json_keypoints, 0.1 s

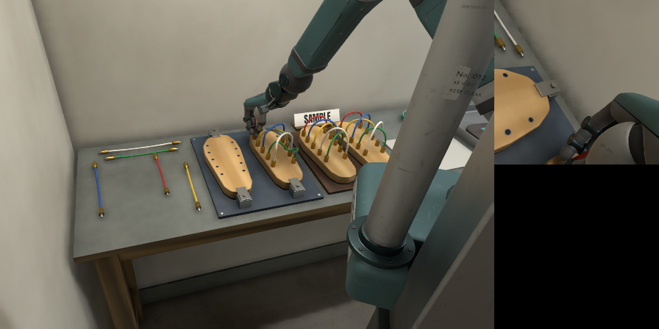R 416 460 55, 3 -1 -100, 60 80 1, 0, tips 15 40 124, 22 53 124, 5 49 120. Base. Camera -436 279 612, 77 18 -61, 27 -96 6
{"arm": {"points": [412.8, 461.0, 174.7, 410.3, 451.5, 54.6, 422.3, 467.5, 54.8], "thumb": [15.5, 39.6, 124.3], "index": [22.0, 52.9, 123.9], "middle": [4.8, 48.6, 119.6]}, "base": [0.0, 0.0, 0.000]}

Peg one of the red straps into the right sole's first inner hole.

{"arm": {"points": [413.2, 459.1, 162.5, 409.7, 448.7, 42.6, 421.7, 464.7, 42.6], "thumb": [11.3, 40.8, 124.0], "index": [22.0, 50.9, 122.9], "middle": [4.9, 51.2, 121.5]}, "base": [0.1, 0.0, 0.000]}
